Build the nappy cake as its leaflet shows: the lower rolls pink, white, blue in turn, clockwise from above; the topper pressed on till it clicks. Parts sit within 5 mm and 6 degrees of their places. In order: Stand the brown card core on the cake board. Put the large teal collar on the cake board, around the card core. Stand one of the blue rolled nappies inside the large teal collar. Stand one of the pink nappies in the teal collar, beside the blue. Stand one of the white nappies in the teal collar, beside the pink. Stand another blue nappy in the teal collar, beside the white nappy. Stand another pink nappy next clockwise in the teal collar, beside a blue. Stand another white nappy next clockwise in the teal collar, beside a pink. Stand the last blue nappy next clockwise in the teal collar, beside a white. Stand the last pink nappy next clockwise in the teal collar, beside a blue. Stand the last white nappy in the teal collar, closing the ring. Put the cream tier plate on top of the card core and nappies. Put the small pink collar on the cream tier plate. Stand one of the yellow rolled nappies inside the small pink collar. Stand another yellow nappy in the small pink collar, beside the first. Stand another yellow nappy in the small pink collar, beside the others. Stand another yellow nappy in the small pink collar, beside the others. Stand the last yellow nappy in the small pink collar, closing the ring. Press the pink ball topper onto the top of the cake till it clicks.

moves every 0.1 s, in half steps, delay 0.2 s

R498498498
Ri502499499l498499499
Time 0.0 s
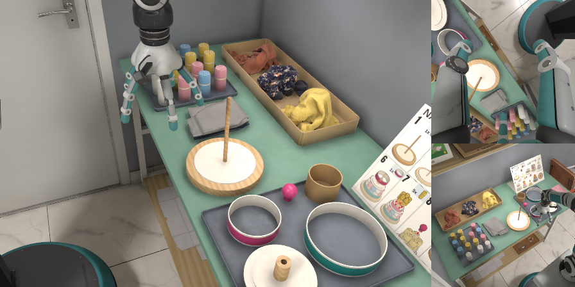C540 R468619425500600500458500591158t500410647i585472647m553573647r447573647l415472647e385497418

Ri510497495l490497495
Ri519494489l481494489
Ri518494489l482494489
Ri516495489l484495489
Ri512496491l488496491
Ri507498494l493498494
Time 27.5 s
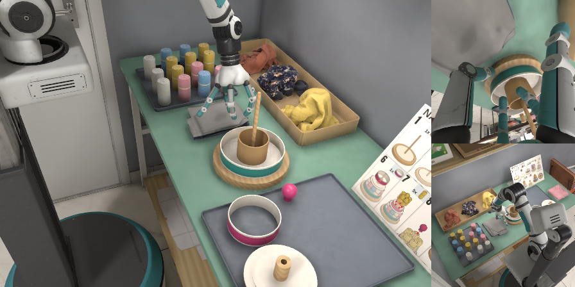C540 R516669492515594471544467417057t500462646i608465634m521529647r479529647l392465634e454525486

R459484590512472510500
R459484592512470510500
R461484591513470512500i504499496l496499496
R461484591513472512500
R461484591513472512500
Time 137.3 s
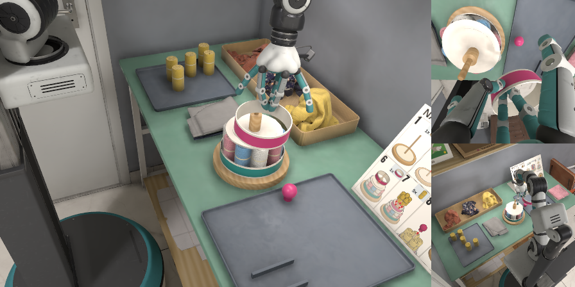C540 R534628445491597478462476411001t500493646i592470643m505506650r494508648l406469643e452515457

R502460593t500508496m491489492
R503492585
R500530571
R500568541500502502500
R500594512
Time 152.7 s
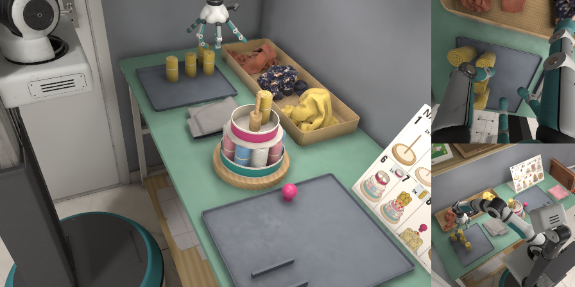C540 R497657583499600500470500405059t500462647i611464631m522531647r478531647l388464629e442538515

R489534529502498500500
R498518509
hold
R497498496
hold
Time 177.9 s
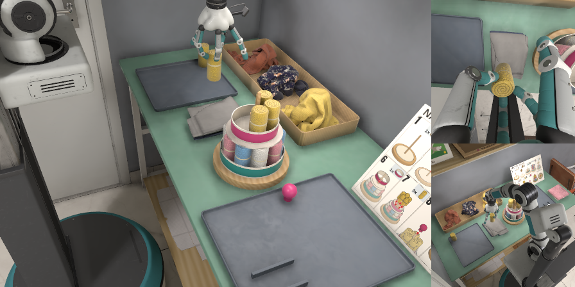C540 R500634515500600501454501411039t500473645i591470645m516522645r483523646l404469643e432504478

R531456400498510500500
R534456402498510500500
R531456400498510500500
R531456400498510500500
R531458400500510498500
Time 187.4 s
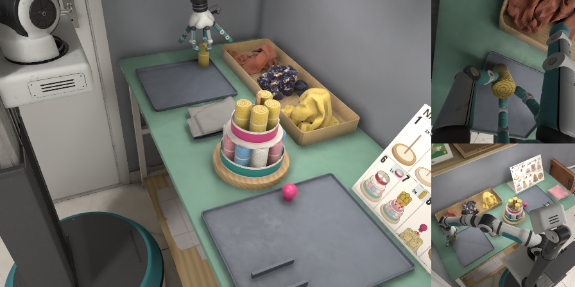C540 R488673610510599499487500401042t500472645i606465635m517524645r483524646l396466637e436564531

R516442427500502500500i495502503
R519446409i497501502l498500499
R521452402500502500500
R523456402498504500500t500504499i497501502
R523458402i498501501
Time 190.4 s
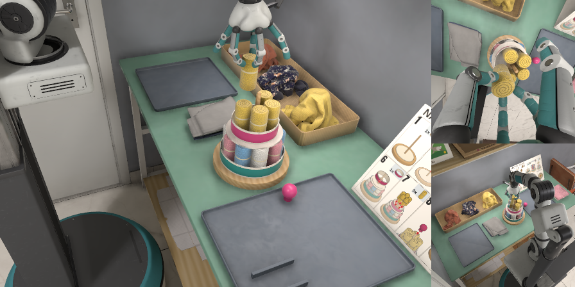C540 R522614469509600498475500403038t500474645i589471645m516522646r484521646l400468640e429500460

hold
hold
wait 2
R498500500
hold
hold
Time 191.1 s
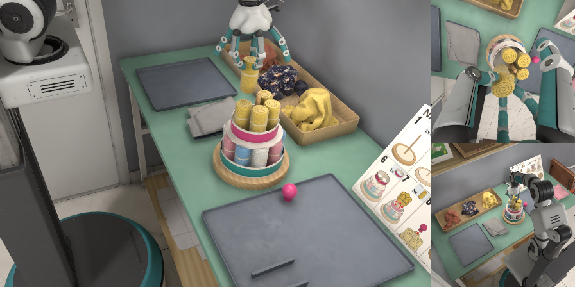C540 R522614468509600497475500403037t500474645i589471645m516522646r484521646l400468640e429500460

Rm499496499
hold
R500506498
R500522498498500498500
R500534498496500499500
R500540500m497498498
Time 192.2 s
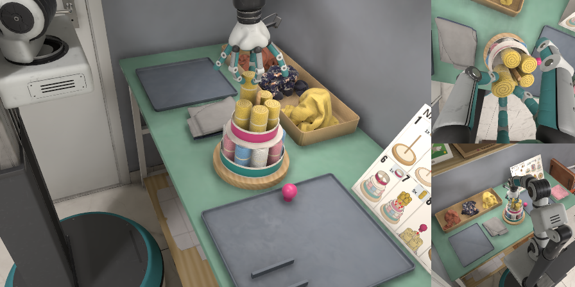C540 R522627468510599495475498403037t500474645i589471645m516522645r484521646l400468640e435503461

R500538498503500504500
R500536498503500505500
R500532498501500506500
R498522498501500504500
hold
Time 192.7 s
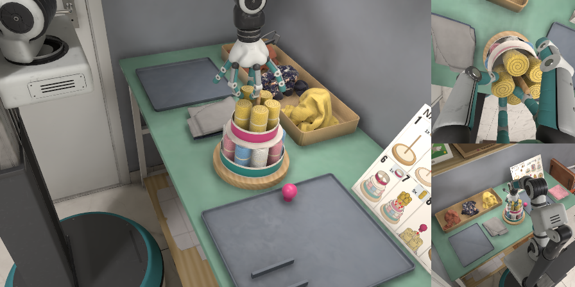C540 R522638468507600497475498403037t500474645i589471645m516522645r484521646l400468640e442507462

Rm499497500
hold
R500498500
R500500500t500502499m499499499r502498499
Rt500499500m500500499r499500500
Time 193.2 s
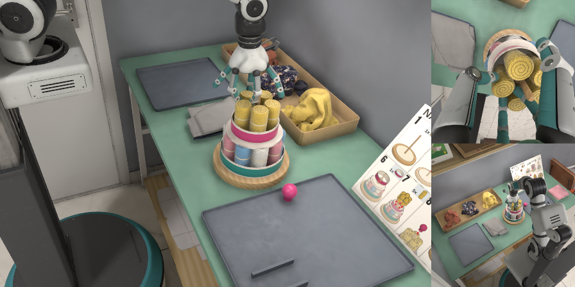C540 R522641468505600497475498403037t500474645i589471645m516522646r484521646l400468640e444509462

hold
Rt500499500m501501500r499501500
R500500498t500499500m501501500
Rt500499500i502499499m502502500r499502500l499500499
Rt500497500m503503500r499503500
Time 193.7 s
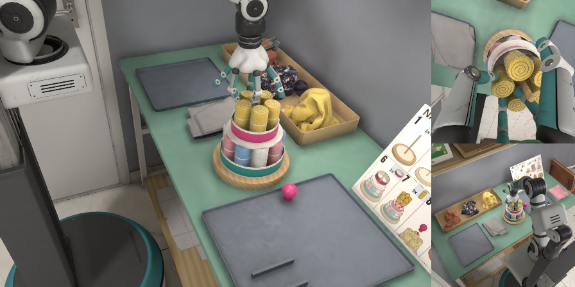C540 R522641469505600497475498403039t500472646i589471645m516523645r483522646l400468640e445509462

Rt500498500
R498492498
R498478498m502501501
R498470498
R498470498
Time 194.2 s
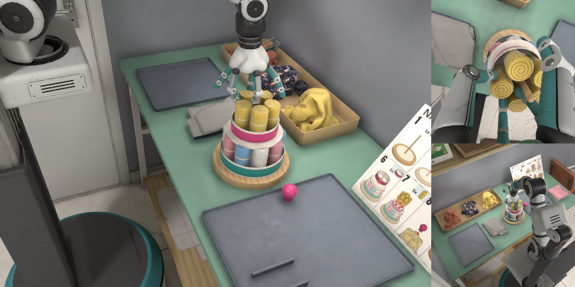C540 R522641468505600497475498403046t500469646i591471644m518526645r482525646l403469642e444509462

R498478500
R500488500
Rm500499500
Rm499498499
hold
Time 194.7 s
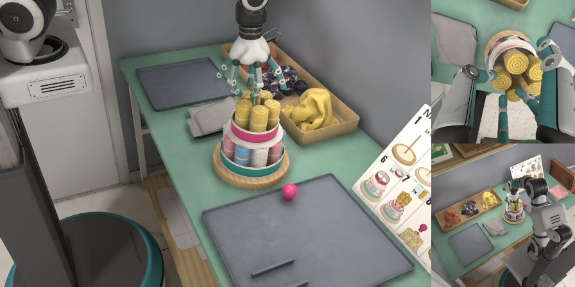C540 R522635469505600497475498403047t500469646i591471644m519526646r482525646l403469642e441507462

R501488496t500497500i505499498m502502499r497503500l494498496
R504470489500498500500t500494500i512496493m505505500r496505500l492497495
R517460470500496502500t500494501i513496492m506507501l488495490
R534464444500492502500i513496491m506506501r498504500l492497493
R548478425503490504500i510496492m501502501l494498495
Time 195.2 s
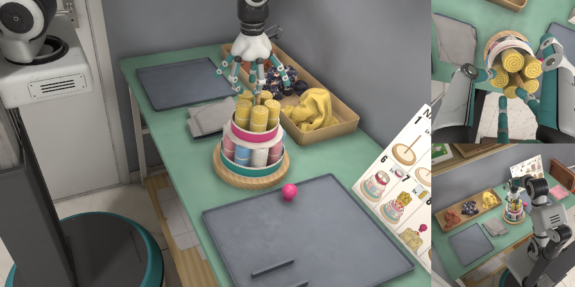C540 R523631467505600497476498403054t500465646i598468641m520528645r479528646l399468639e440506461

R555496416503488504500t500499500i508497494m499499501l495498495
R556508411500488502500t500499500i506498495
R554512412500488502500m499499500l497499497
R554512414500488502500l495499496
R555514416500488502500i502499498l495499496
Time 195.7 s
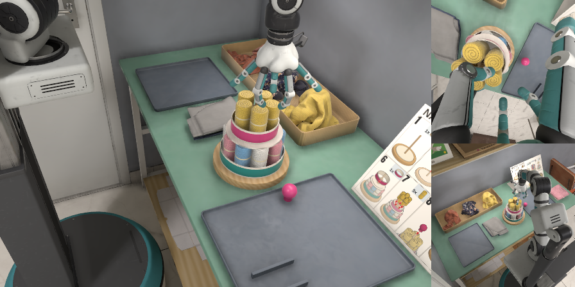C540 R537628446502600499486499401060t500462647i612463630m523531647r478531646l395466636e448511453

R552524420500488502500
R545544430500490502500l496499497
R531566449500492500500i501500499l496499497
R514586477l496499496
R503598495l496498496
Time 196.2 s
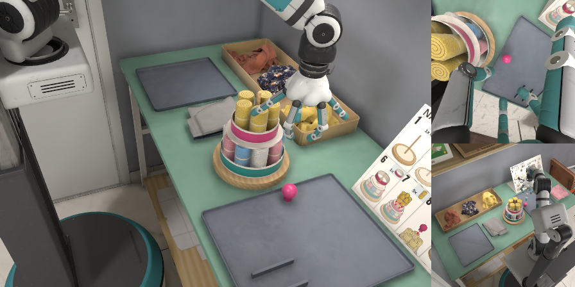C540 R551637425499600500496500400060t500462647i613463629m522531646r478531646l391465633e461526443

R498602500i502500498
R496600501
R496596501i503499497
R498582502l499500499
R498560502
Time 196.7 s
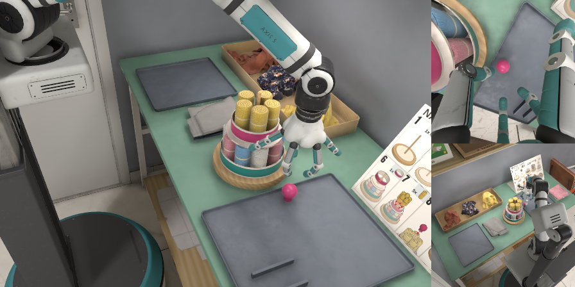C540 R552664423499600500497500400060t500462647i611464631m522531646r478531646l388463630e470542440

R496536501
R496514501
Rl498499498
hold
hold
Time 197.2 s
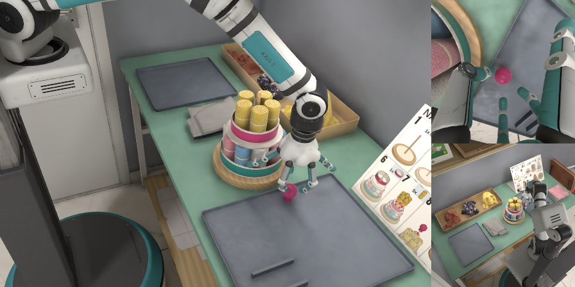C540 R552676423500600500497500400060t500462647i612464630m522531646r478531646l389464631e473551439

Rl499500499
hold
R498496502
hold
Rl498499498
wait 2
R496524499t500504500i501499499m498497500r502498500l499500499
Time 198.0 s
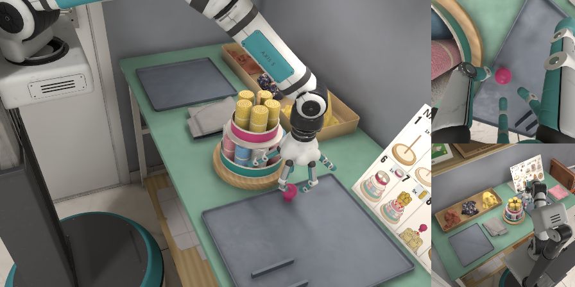C540 R552676423500600500497500400060t500462647i612464630m522531646r478531646l388464630e473551440

R496548499t500507500m496495500r504495500
R496546499t500510500m494492500r506492500
R500528500t500511500i501500499m493491500r506491500
R498514500t500511500m493490500r507490500
Rt500508500m493491500r507490500
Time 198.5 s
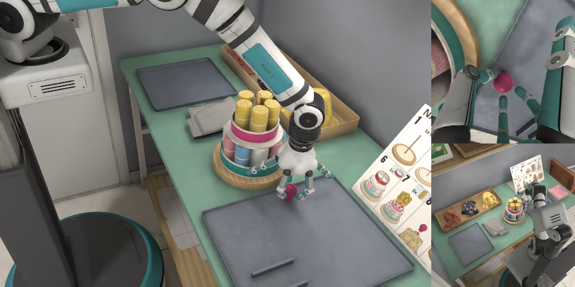C540 R552684423500600500497500400046t500470647i613463629m518525647r482526647l389464631e475556439

Rt500506497m497496498r502497498
Rt500518489i499501501m491487491r509488491l501500501
Rt500528481i496501504m486480484r514481485l504501504
R496496501t500530480i493502506m484478483r516479484l507502506
R496474501i493502506m483476483r516478484l508502506
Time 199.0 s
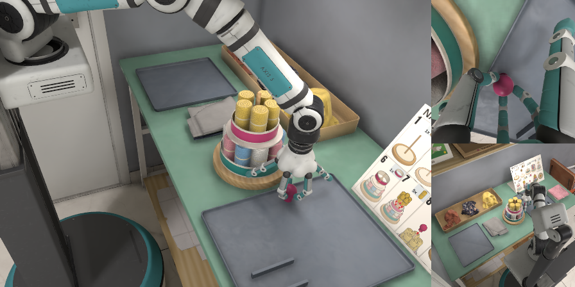C540 R552686423500600500497500400035t500476646i610464632m515521647r485521646l389464631e475557439

R498448500t500529481i493502505r516477484l507502505
R498420500l505502504
R498402500i497501502l506502504
R498390500i495502503l506502504
R496390503i494502504l503501502
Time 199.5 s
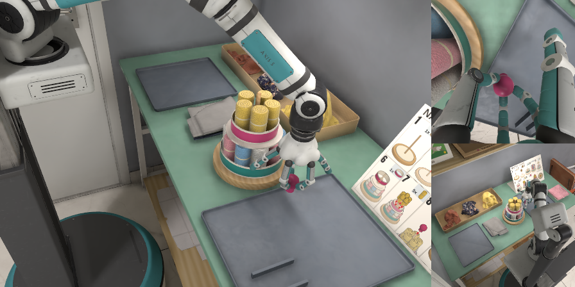C540 R552673423500600500497500400034t500477646i601467639m515521646r485521646l398467639e473550439

R490390512l503501502
R484394524i496501502
R475400538
R467408549
R458420563500502502500i498501501
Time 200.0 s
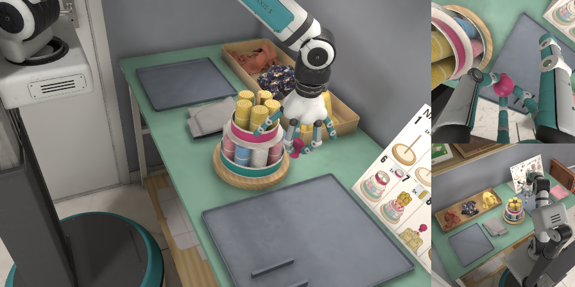C540 R550644427500600500497500400034t500477646i594469643m515521646r485521646l404469642e464531442

R453432572i497501501
R450438577500502500500
R448442578i497501501
R448448578502502502500
R450460575
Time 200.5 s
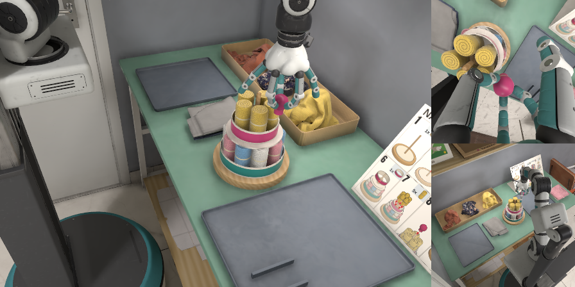C540 R538625445501600499496499400034t500477646i590471644m515521646r485521646l405469643e450514451

R462484556500502502500
R476506535
R489510516
hold
hold
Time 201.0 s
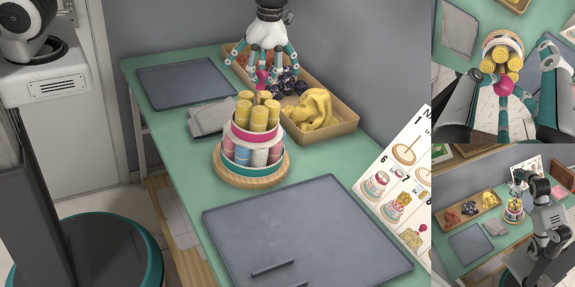C540 R529620461500600500494500400034t500477646i589471645m515521646r485521646l405469643e440506458

hold
hold
hold
R499500496
hold
hold
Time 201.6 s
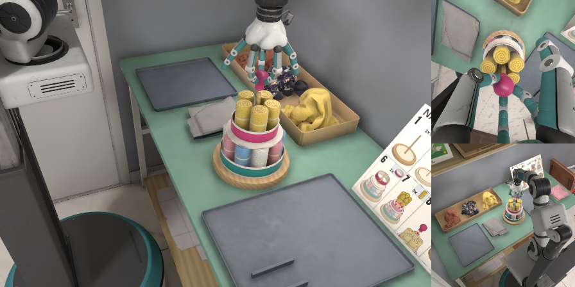C540 R529620461500600500494500400034t500477646i589471645m515521646r485521646l405469643e440506458

hold
R498508498504500497500
R498518498505500497500
R495522497
R498520498
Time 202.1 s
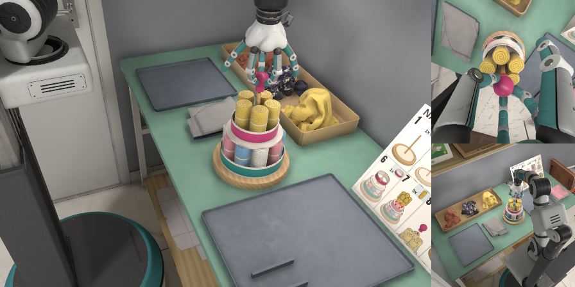C540 R529622460501600502494502400034t500477646i589471645m515521646r485521646l405469643e441506457

R498518500t500528482m482477483
R498516498
R498512498
R498514498
R498520498
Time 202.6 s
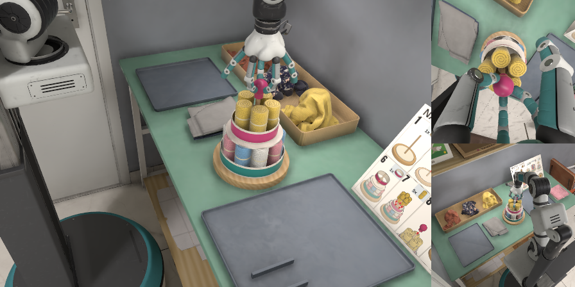C540 R529626460501600502494502400034t500477646i589471645m515521646r485521646l405469643e443508457

R498524498500500500500
Rt500529481m484477484r516478485
hold
hold
R497510496
R497500496
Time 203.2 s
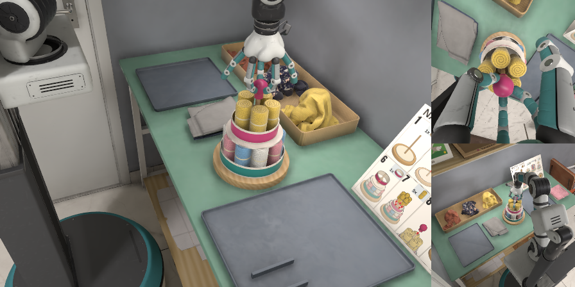C540 R529627461502600502494502400034t500476646i589471645m515521646r485521645l405469643e443508457

R497496496
R497492496
hold
R498492498
hold
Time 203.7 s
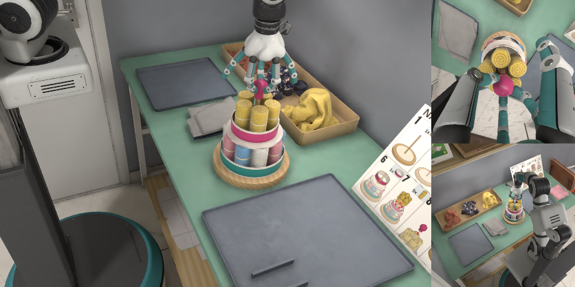C540 R529627460501600502494502400034t500476646i589471645m515521646r485521646l405469643e443508457

hold
R497496496t500523487m487482489r512483490
R497498496t500508496m495494497r504494497
Rt500499500m500501500r500501500
R498500498
R498500498m500501500r500501500
Rt500501499m501501500r500501500
Rt500499499m502502500r498503500
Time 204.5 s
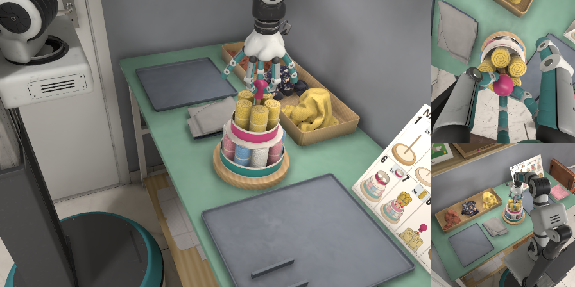C540 R529627460501600502494502400037t500473647i589471645m516522646r484522646l405469643e443507457

Rt500494499i508498496m505506500r495506500l494498496
Rt500488500i513496492m506508500r494509500l491497494
R498494498t500485500i513496492m507510500r493510500l491497493
R498476500t500487500i513496491m507510500r493510500l492497494
R496452499t500490500i509497494m507509500r493510500
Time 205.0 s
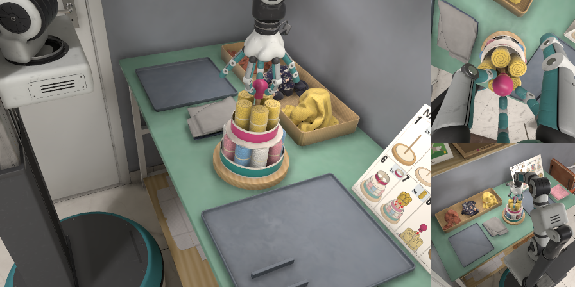C540 R529627460501600502494502400054t500465646i598469640m520528646r480528646l399467639e443508457

R482428500i507497495r495506500l494498495
R459418498i506498495m503504500
R428440498l496499496
R403470495i503499497l496499497
R391490495
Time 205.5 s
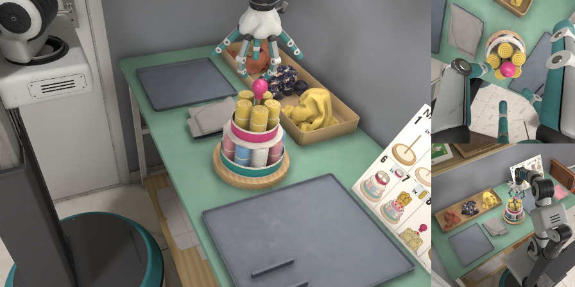C540 R523611460502600502494502400079t500453646i610464631m528538647r472538646l392465634e433502457

R391496495
R393500497l497499497
R399500496
R416500496
R440498496l499500499
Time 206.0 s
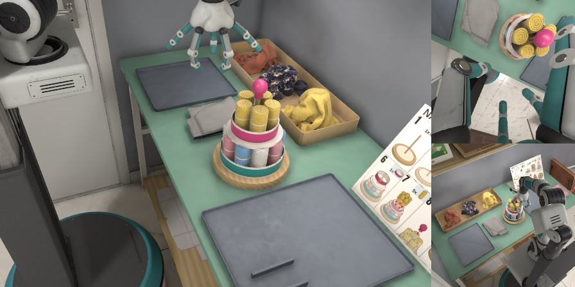C540 R494609459502600502494502400080t500452646i613463629m528539647r472539646l389464631e409493456

R471500498
R491500498
hold
hold
hold
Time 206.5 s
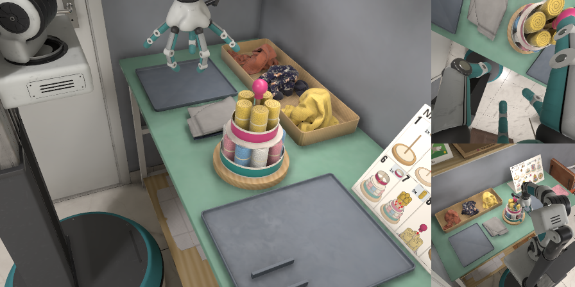C540 R483609459502600502494502400080t500452646i613463629m528539647r472539646l388464629e397491456

hold
hold
hold
hold
hold
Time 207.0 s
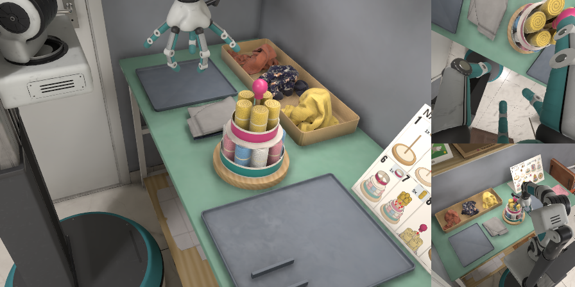C540 R483609459501600502494502400080t500452646i613463629m528539647r472539646l388464629e397491456

hold
hold
hold
hold
hold
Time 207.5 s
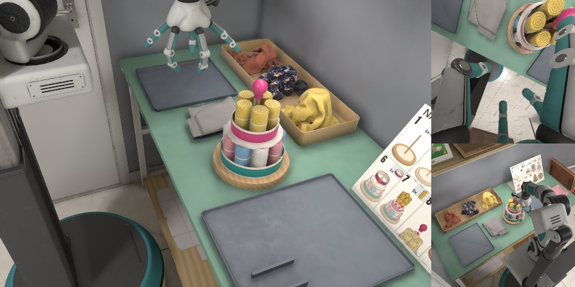C540 R483609459501600502494502400080t500452646i613463629m528539647r472539646l388464629e397491456

done
